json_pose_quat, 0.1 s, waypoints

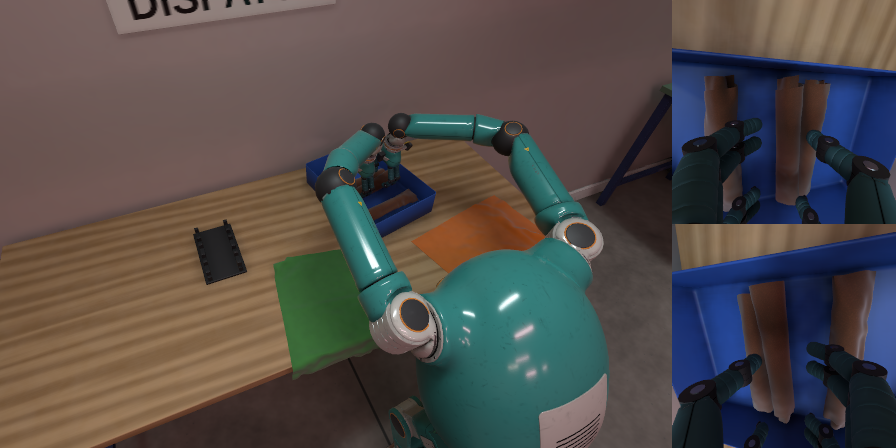R 656 -83 89, 25 2 -97, -96 -13 -25, 48, tips 0 -33 145, 12 33 147, -12 32 146. L 644 20 91, 24 3 -97, 96 14 25, 48, tips 0 33 145, 12 -32 147, -12 -32 147. Base. Camera -237 540 977, 62 -31 -72, -44 -90 1
{"right": {"position": [0.656, -0.083, 0.089], "rotation": [0.093, -0.748, 0.651, -0.087], "gripper": 0.048, "thumb": [0.000, -0.033, 0.145], "index": [0.012, 0.033, 0.147], "middle": [-0.012, 0.032, 0.146]}, "left": {"position": [0.644, 0.020, 0.091], "rotation": [0.083, 0.647, 0.752, 0.092], "gripper": 0.048, "thumb": [0.000, 0.033, 0.145], "index": [0.012, -0.032, 0.147], "middle": [-0.012, -0.032, 0.147]}, "base": [0.000, 0.000, 0.000]}

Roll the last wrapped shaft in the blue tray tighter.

{"right": {"position": [0.621, -0.095, 0.085], "rotation": [0.091, -0.749, 0.651, -0.084], "gripper": 0.049, "thumb": [0.000, -0.034, 0.145], "index": [0.012, 0.032, 0.147], "middle": [-0.012, 0.033, 0.147]}, "left": {"position": [0.609, 0.007, 0.087], "rotation": [0.082, 0.648, 0.752, 0.089], "gripper": 0.049, "thumb": [0.000, 0.034, 0.145]}}
